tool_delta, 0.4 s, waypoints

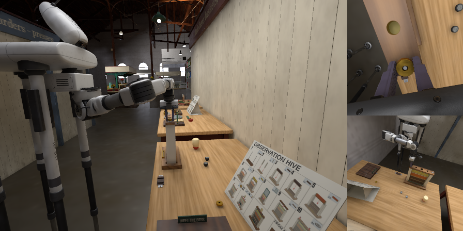R -30 235 1102, 1 99 11, 100 -1 -2, 27. Base. Camera 560, -1 19 98, 100 3 0

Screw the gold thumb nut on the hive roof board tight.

R498500500501498598473 B500500500
